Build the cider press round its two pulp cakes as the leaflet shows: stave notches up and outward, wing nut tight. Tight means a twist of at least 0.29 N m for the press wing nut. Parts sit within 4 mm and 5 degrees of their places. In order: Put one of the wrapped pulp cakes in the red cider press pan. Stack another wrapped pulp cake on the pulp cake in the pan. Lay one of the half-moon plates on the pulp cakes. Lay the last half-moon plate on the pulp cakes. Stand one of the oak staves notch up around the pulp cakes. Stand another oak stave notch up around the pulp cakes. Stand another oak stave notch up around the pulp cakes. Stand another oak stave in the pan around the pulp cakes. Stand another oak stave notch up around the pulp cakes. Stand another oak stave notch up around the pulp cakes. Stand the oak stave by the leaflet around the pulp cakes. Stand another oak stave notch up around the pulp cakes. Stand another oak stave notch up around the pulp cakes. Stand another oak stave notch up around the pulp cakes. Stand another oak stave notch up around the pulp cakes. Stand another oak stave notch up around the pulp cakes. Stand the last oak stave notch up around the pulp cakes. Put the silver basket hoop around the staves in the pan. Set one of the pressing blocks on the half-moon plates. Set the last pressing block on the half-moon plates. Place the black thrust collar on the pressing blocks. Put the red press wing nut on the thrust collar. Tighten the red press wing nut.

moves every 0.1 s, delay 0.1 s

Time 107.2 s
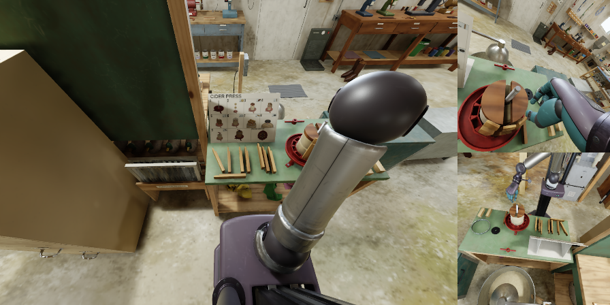C554 R621622375498600507545495589006t515532624i515562626m506543574r490540566l478539560e547536294

B519434500
B519435500
B519437500
B518442501
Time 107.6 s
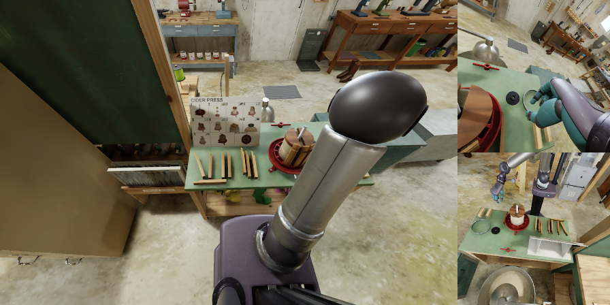C554 R621622375498600507545495589006t515532624i515562626m506543574r490540566l478539560e549536295

B515449500
B512458500
B509468500
B506479500
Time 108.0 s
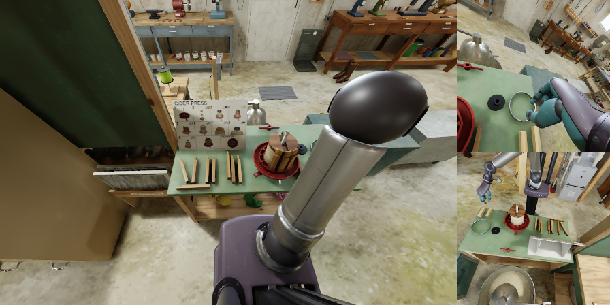C554 R620622375498600507545495589006t515532624i515562626m506543574r490540566l478539560e548535295

hold
hold
hold
hold
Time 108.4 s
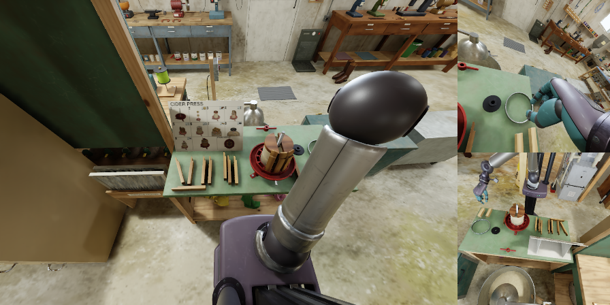C554 R620622375498600507545495589006t515532624i515562626m506543574r490540566l478539560e549535295

hold
hold
hold
hold
R492502502500497500500t500498500i500501499
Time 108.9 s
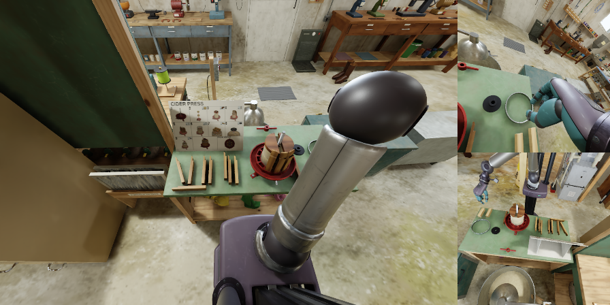C554 R621622375498600507545495589006t515532624i515562626m506543574r490540566l478539560e549536295

R483505507500493500500
R467511514500487500500t500499500
R454516521500481500500
R442520526499477500500i499501501
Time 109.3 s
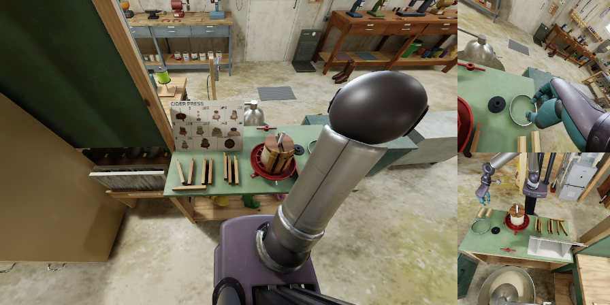C554 R613625379497600506535495594008t515530624i516562625m506544574r490540566l478539560e549535295

R435523530499474499500
R431524531499472499500
R430525532500471499500
R430525532500471500500
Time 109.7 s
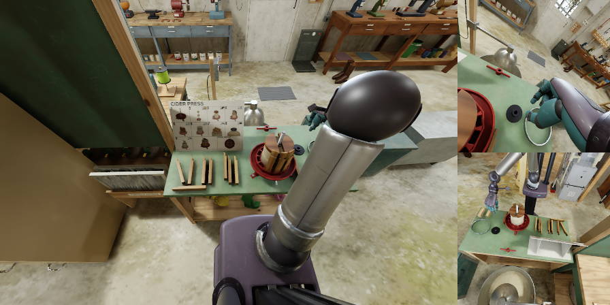C554 R592632389497600504506496600008t515530624i515564626m506544574r490540566l478539560e550537298

R429524531500471500500
R427525527500471500500
R426525521500471500500e497512523
R424526513500471500500e496510520
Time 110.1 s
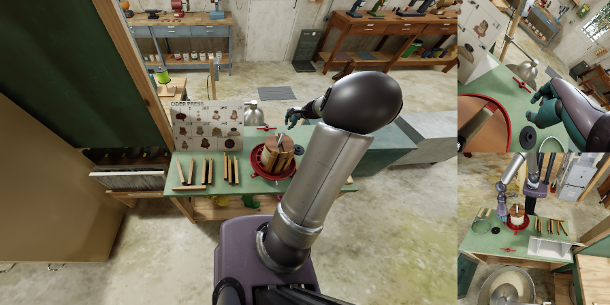C554 R569641398497600502474497597008t515530624i515564626m506544574r490540566l478539560e551540305

R423526505500471500500
R423525496500472499500
R424525489500472499500
R424525486500472499500
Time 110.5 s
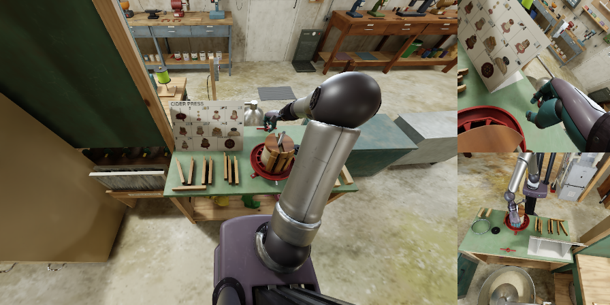C554 R545649398497600501446498584008t515530624i515564626m506544574r490540566l478539560e549543309

R423525484500471500500
R424525484500471500500
R424525484500471500500e486513520
R424525483500471499500
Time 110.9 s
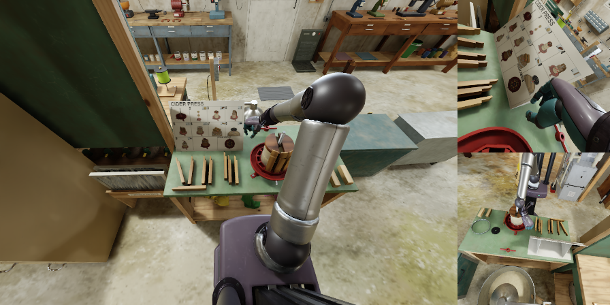C554 R524656394498600500425498566008t515530624i515564626m506544574r490540566l478539560e548545313

R423525484500471499500
R423525484500471499500
R424525484500471500500
R425525483501472500500
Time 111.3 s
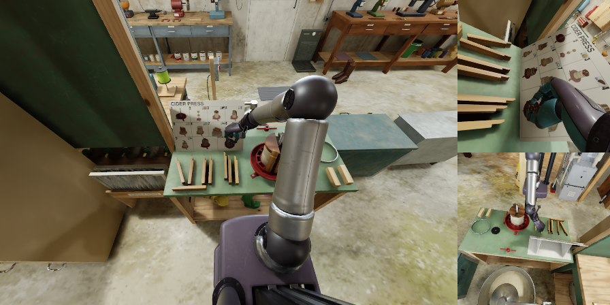C554 R499664389499600499408500539008t515530624i515564626m506544574r490540566l478539560e542550320

R426524483501472500500e468526525
R430522484501474500500e465526522
R438520486501477500500
R452516489501483500500
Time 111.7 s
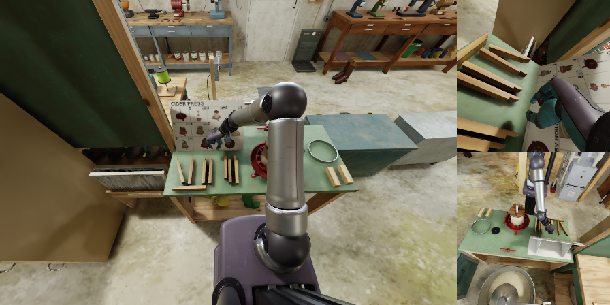C554 R474673384500600500400500506008t515530624i515564626m506544574r490540566l478539560e530559329

R465511492500490500500
R480506495500495500500
hold
hold
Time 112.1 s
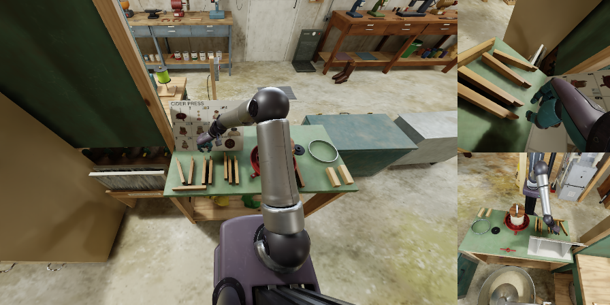C554 R465676382500600500400500497008t515530624i515564626m506544574r490540566l478539560e525563332

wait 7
R501499500
hold
hold
hold
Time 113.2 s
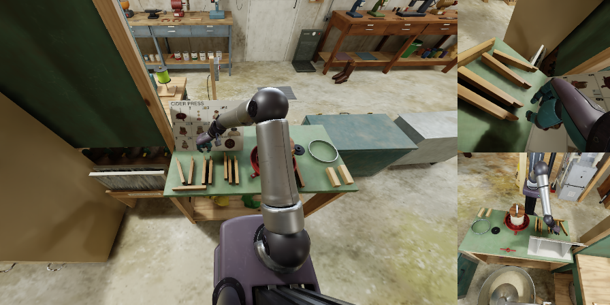C554 R464676382500600500400500497008t515530624i515564626m506544574r490540566l478539560e525563332

R496499497
R489499494
R477499490
R468499488
R463499486
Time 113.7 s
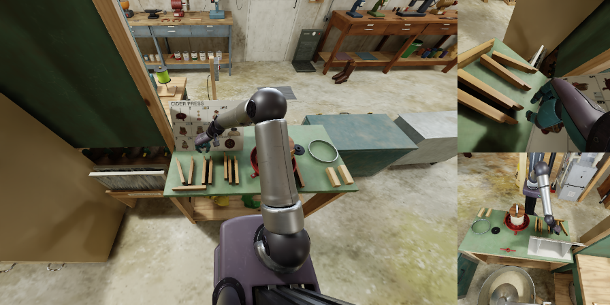C554 R460676380500600500400500497008t515530624i515564626m506544574r490540566l478539560e522563331

R463499486501500501500
R469499488
R477499491
R487499495
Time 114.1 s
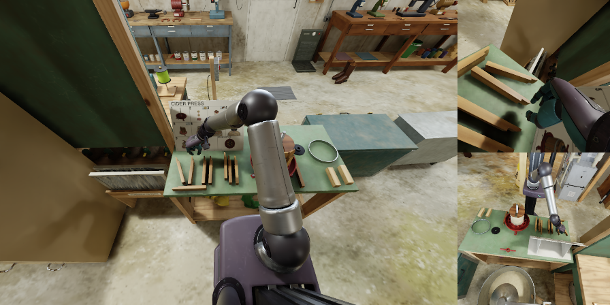C554 R449676377500600500400500497008t515530624i515564626m506544574r490540566l478539560e517564331

hold
hold
hold
hold
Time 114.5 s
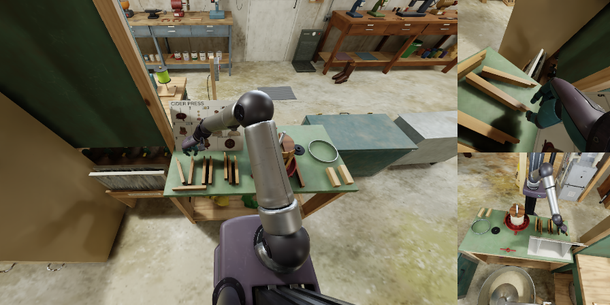C554 R446676376500600500400500497008t515530624i515564626m506544574r490540566l478539560e516564330

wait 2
R501506499
R501514498499500500500
R501522498e495514509
R501526498
R501524498
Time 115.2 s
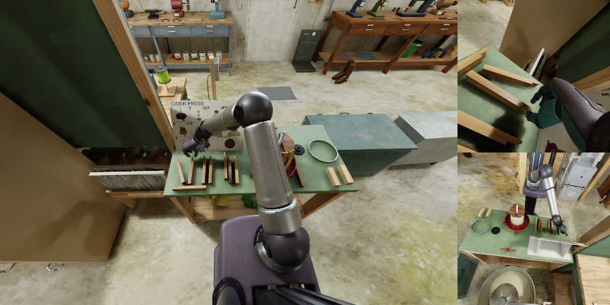C554 R446680376500600500400500497008t515530624i515564626m506544574r490540566l478539560e515566332

R501518499t500504500i501494500
R501511499
R501506499t500504500i501493499
R501503499t500504500i501493499
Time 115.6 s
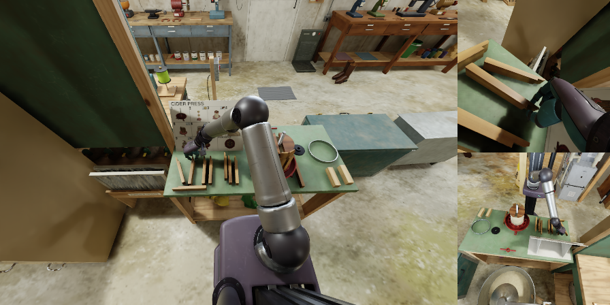C554 R446686375500600499400500497003t515533624i516560626m506544574r490540566l478539560e514571335

Rt500504500
Rt500501500i500499500
Rt501504498i501496498m500500499r500500499l501500499
Rt501509497i501491497m500500497r500500497l501500497
Rt501511497i502489496
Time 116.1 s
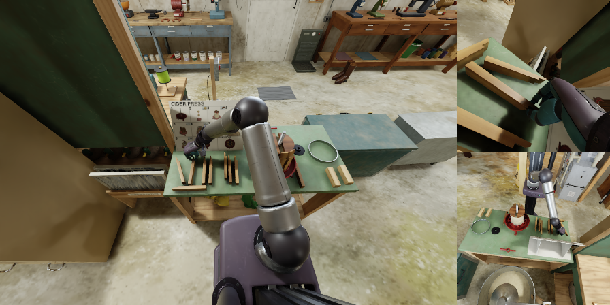C554 R446687375500600499400500497000t515535624i516556625m506544574r490540565l479539559e514571335

R501496499t501509497i502491496m500500497r500500497
R501491499t501509497m500500497r500500497l501501497
R501483498i501491497m500500497
R501475497t500508498m500500497r500500497
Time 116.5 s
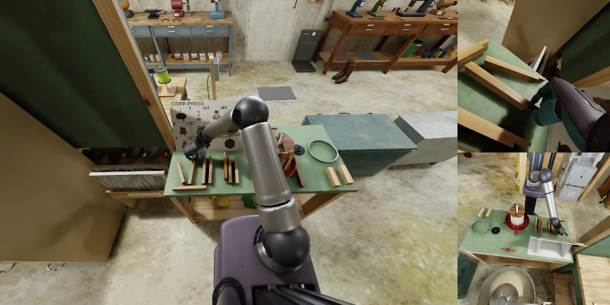C554 R446687375500600499400500497000t516536624i517556625m506544570r490540562l479539556e515571335

R501465493m500500497r500501497l500500498
R501456489i501491497m500500497l500500498
R501448480i501492497m500500497r500501497l500500498
R502443470m500500497l500501498
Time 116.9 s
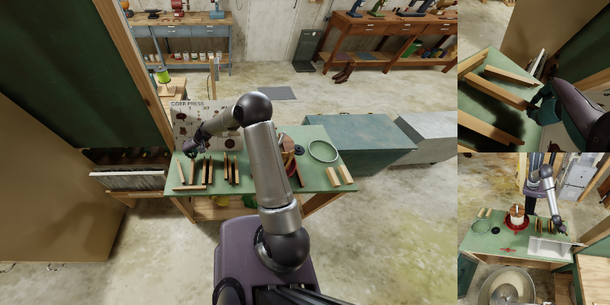C554 R446677374500600500400500497000t515536624i516555625m506544567r490541559l479540553e516564330

R502441459r500501498e506453454
R502440450
R506440449501498499500m500501499r499501499l500501499
R515439455502495497500
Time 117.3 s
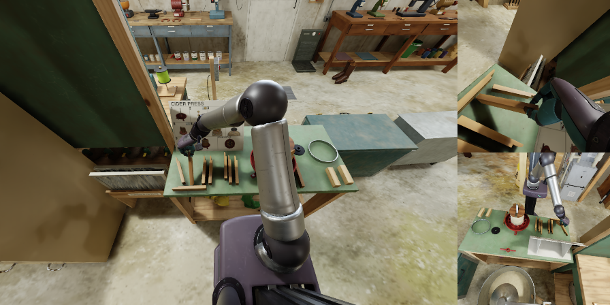C554 R447657361499600500400499497000t515535624i516555625m506544564r490542556l479541551e519546313

R530445465504492495500
R549456474505489493500
R565468479507487493500
R575476482507486493500
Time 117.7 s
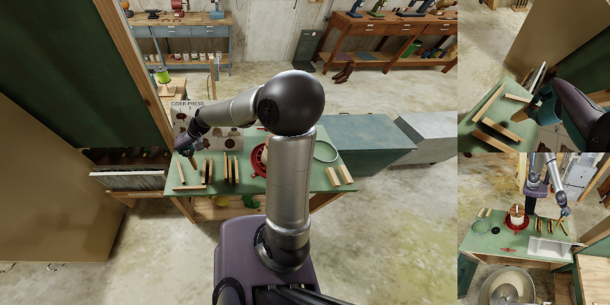C554 R456641350504600505401505488000t514536624i516555625m506545563r490542556l478542551e526535296

R579480483508486493500
R580482483508486493500
R580483484508486493500
R580483483508486494500
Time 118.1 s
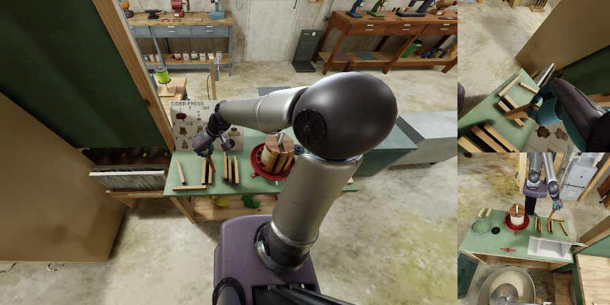C554 R478635346509599514404512476000t514536624i516554625m506545563r490542556l478542551e533531284

R579484484508486494500
R577484484508486495500
R572486485508487495500
R567487487508488496500t502508497i501494498r500501500
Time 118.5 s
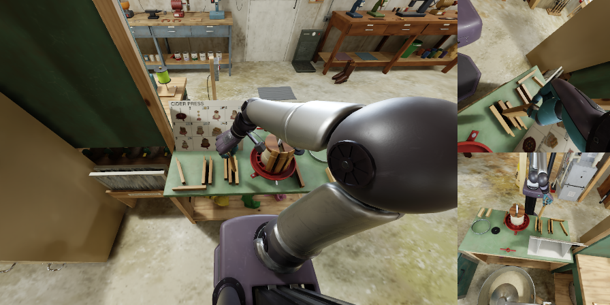C554 R502629342512596525409521464000t514537624i516554625m506545563r490542556l478542551e536528269

R560491490507490496500
R554495494506491497500
R545500499505493498500
R536505503
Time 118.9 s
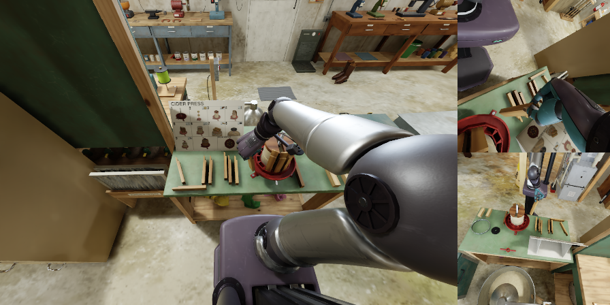C554 R524626339512593535415528455000t515537624i516554625m506545563r490543556l478542551e536528259

R526508506501498499500
R518509507
R511508506
hold
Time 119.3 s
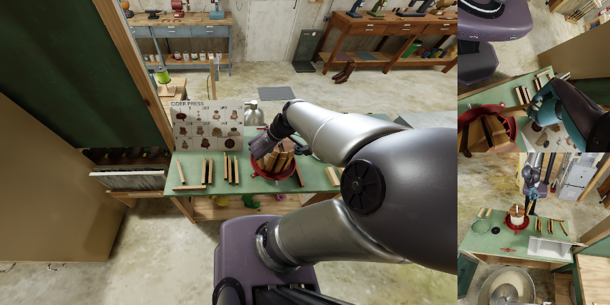C554 R532628341511592537417529453000t515536624i516555625m506545563r490543556l478542551e536528263

hold
hold
hold
hold
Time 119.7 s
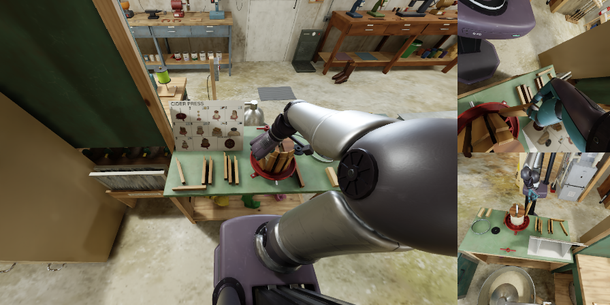C554 R533629341512592537417529453000t515536624i516555625m506545563r490543556l478542551e536528264

hold
hold
R504501500504498502500
R508503501508496504500
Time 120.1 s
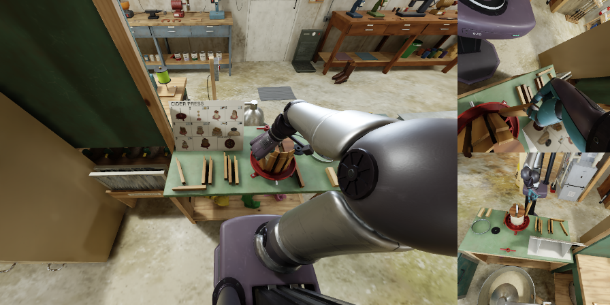C554 R533629341512592537417529453000t515536624i516555625m506545563r490543556l478542551e536528264

R512505501511494506500
R513506501511493506500
R511507502508495504500
R508508502505497502500
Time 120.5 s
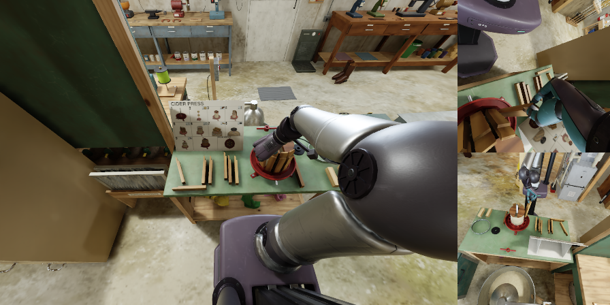C554 R535631342504588547418530451000t515536624i516555625m506545563r490543556l478542551e536528264

R504507502
R502506500
R499503493500500501500
R498501487499500502500
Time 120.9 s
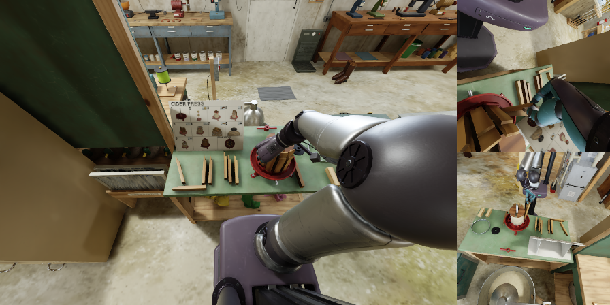C554 R537633343502587549419530450000t515536624i516555625m506545563r490543556l478542551e537528265

R501498494494501504500
R507496506489501507500
R512496520485502509500
R515497527484502509500
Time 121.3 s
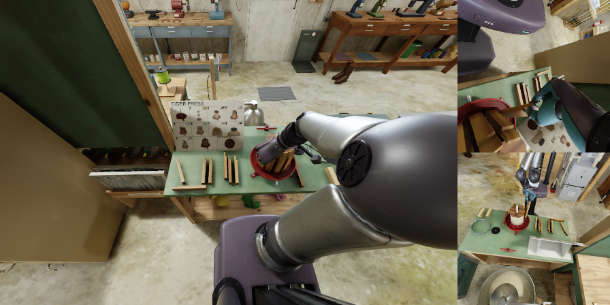C553 R537633341499589545418525449000t515536624i516555625m506545563r490543556l478542551e537528267

R516500528484501509500
R516503526486501508500
R512503519490501506500
hold
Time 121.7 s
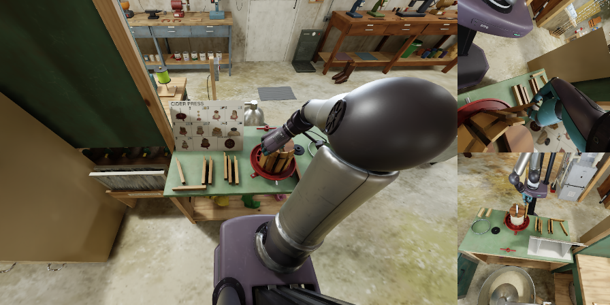C554 R541632349491595529415508448000t515536624i516555625m506545563r490543556l478542551e542531284

hold
R501500500
hold
hold
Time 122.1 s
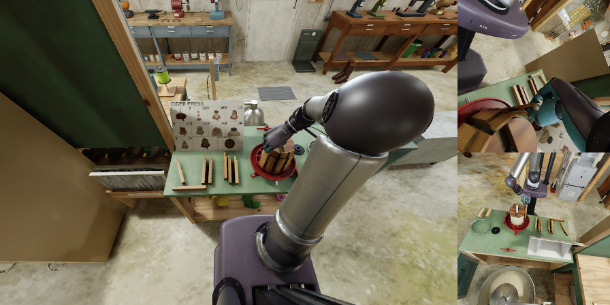C554 R542633351488596525415503448000t515537624i516555625m506545563r490543556l478542551e543532289

Rt500507498i501492497
hold
hold
R504504505497499502500
R508508510494499503500t501506498i501494498e505510527
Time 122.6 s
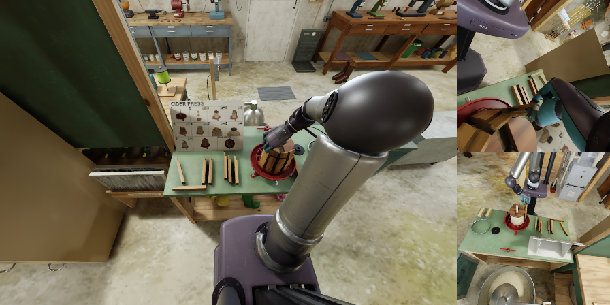C554 R542633352488596525415503448000t515536624i516555625m506545563r490543556l478542551e544533290

R508509511494500503500t500502499i500498499
R505509507496500502500t501499500i500501500
Rt502496501i500502500
Rt504494501
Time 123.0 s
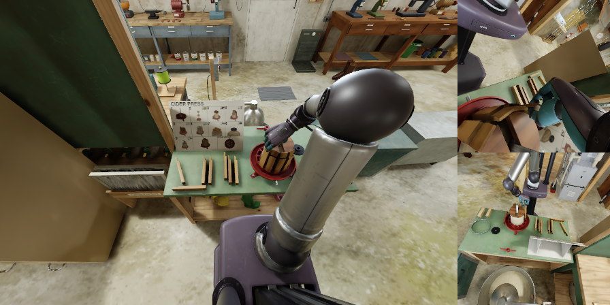C554 R544634354485597520415498448000t511538622i516558626m506545563r490543556l478542551e545535295

R501506499
Rt505494502i500500499
Rt506494503
Rt507493503
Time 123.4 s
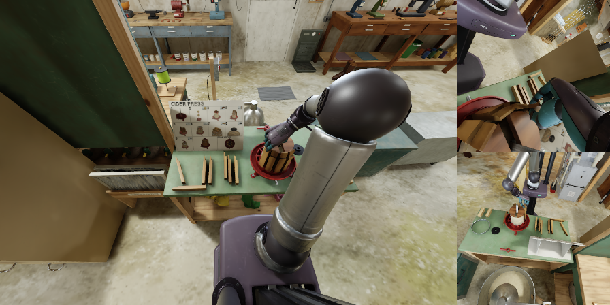C554 R544634355485597520415498448000t510537622i516559625m506545563r490543556l478542551e545535296

Rt508492503
Rt509491503
Rt510491503
Rt510491503
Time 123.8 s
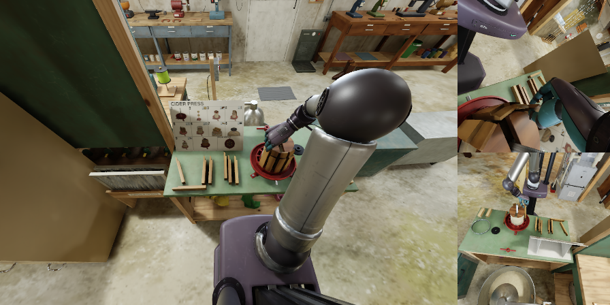C554 R544634355485597520415498448002t512535622i516559625m506545563r490543556l478542551e545535296

Rt510491503
Rt510491503
Rt510491503
hold
